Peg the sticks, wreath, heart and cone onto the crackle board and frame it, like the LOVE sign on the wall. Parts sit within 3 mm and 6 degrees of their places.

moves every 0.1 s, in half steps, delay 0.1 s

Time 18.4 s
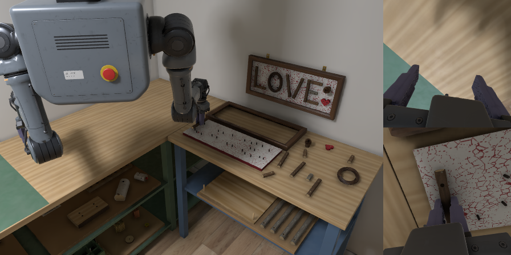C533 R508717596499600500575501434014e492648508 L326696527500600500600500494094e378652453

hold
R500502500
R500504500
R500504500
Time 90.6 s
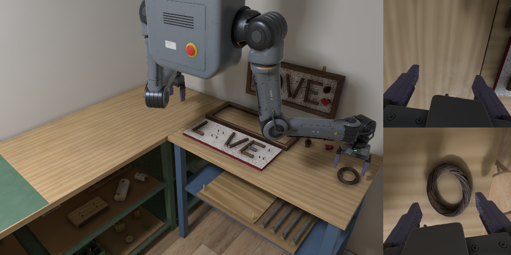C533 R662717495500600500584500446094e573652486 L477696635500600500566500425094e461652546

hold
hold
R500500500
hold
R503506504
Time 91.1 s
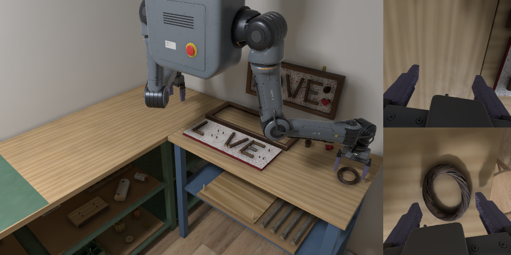C533 R662720495500600500584500445094e574652484 L477696635500600500566500425094e461652546

R505516507
R506522509
R503524506
R500518502
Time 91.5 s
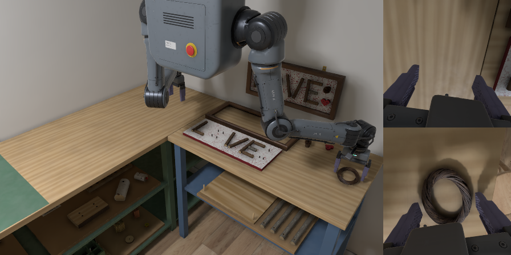C533 R663723496500600500584500445094e576652484 L477696635500600500566500425094e461652546

R500508500
hold
hold
R500500502500500500494
hold
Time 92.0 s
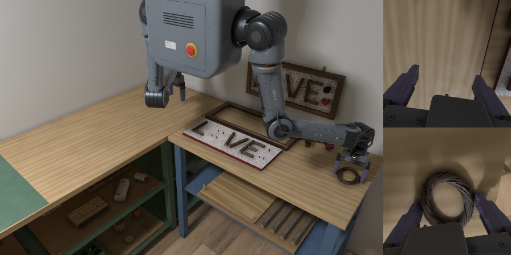C533 R664725496500600500584500445094e577652484 L477696635500600500566500425094e461652546

R500500500
hold
R500500500500500500494
R500500500
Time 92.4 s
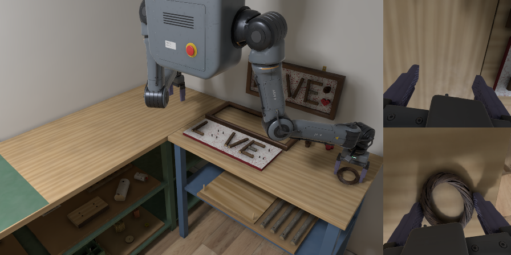C533 R664725496500600500584500445088e577652484 L477696635500600500566500425094e461652546

hold
hold
R500500500500500500494
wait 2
R498476502
R495450505
R477442520
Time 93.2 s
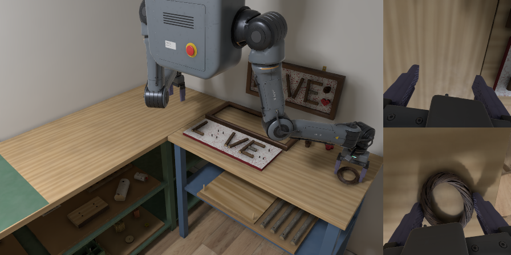C533 R664723496500600500584500445086e576652484 L477696635500600500566500425094e461652546

R456448538500502500500
R433468557
R420490567498502500500
R415500572
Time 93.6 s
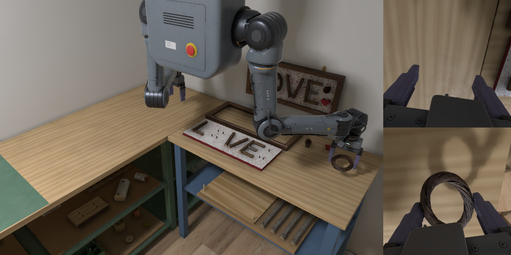C533 R655712504501600500583500444086e566653487 L477696635500600500566500425094e461652546

R415502570500502502500
R413502568502504502500
R413500568
R410500567500502500500
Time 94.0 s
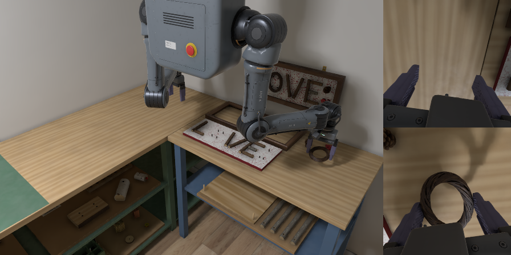C533 R636712520500600500582500443086e553654484 L477696635500600500566500425094e461652546

R412500564500502500500
R412502562500504502500
R409502561
R407500559502502500500
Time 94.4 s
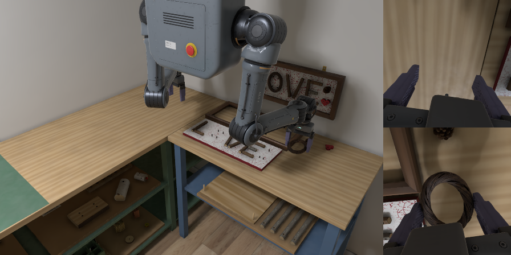C533 R616712535500600499581499441086e547653477 L477696635500600500566500425094e461652546

R407500557502502500500
R406500555500504502500
R406500555
R404500554500502500500
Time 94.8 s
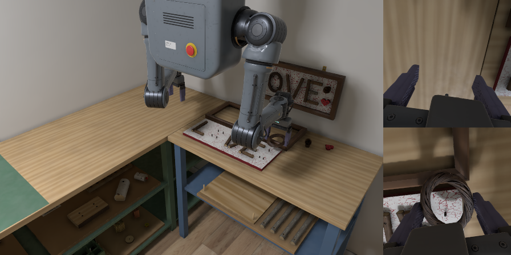C533 R595712547500600500579500439086e549652470 L477696635500600500566500425094e461652546

R402500552500502500500
R401500548502502502500
R401500548502504502500
R400500544
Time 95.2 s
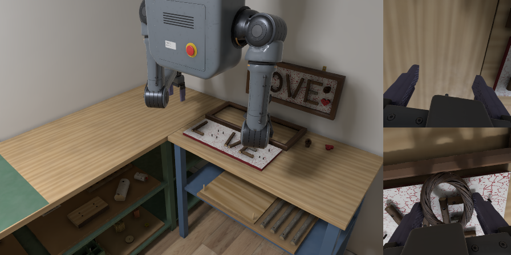C533 R571712560500600500578500437086e556653472 L477696635500600500566500425094e461652546

R400500542500502500500
R399500540
R399498538500502502500
R405498535
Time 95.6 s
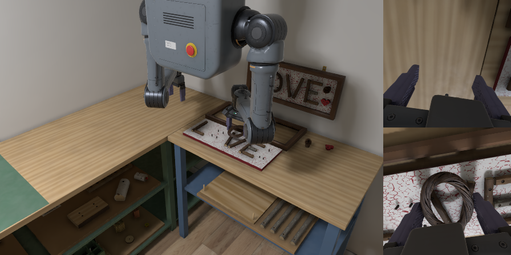C533 R549713570501600500577499436086e559654481 L477696635500600500566500425094e461652546

R416502531
R439512523
R460520515500502500500
R479518506
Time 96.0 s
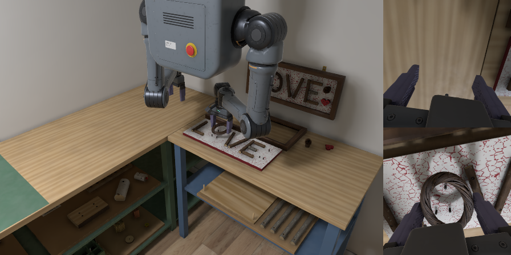C533 R534714576500600500576500435086e557654488 L477696635500600500566500425094e461652546

R494512501
R502508500
hold
R500502502
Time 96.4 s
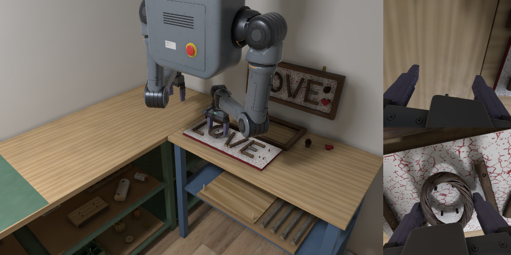C533 R531717576500600500576500435086e556654490 L477696635500600500566500425094e461652546

hold
hold
hold
R500502498
hold
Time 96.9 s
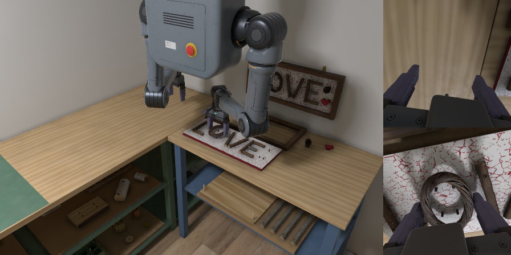C533 R531717576500600500576500435086e556654490 L477696635500600500566500425094e461652546

R498502498
R498502500
R500504500
R502504500
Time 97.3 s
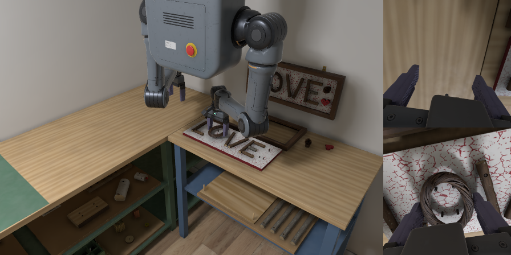C533 R531718576500600500576500435086e556654490 L477696635500600500566500425094e461652546

R500504500
R500506500
R500508500
R500510500
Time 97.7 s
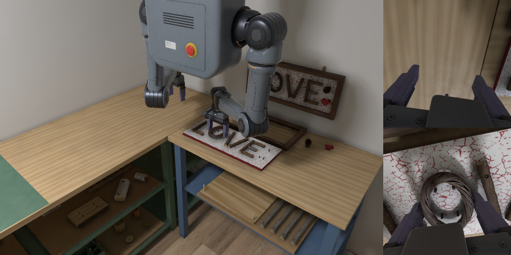C533 R531719576500600500576500435086e556654490 L477696635500600500566500425094e461652546

R500512500
R500512500
hold
hold
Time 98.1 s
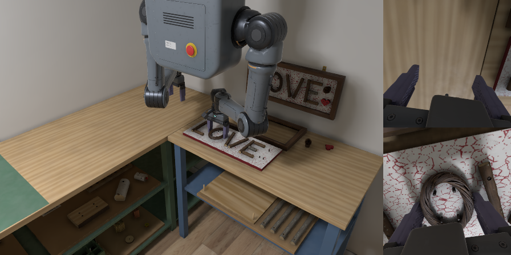C533 R531721576500600500576500435086e556654490 L477696635500600500566500425094e461652546

hold
R500502500500502500510
hold
R500502500500500500500
hold
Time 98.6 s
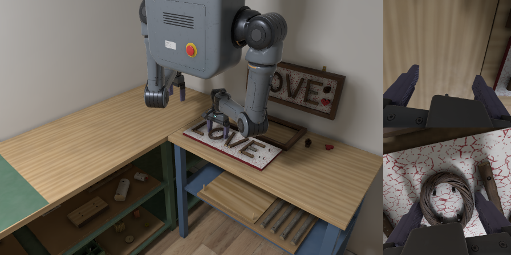C533 R531721576500600500575500434094e556654490 L477696635500600500566500425094e461652546

R502488500
R504464499500502500500
R523452494500508500496
R551454489500518500500
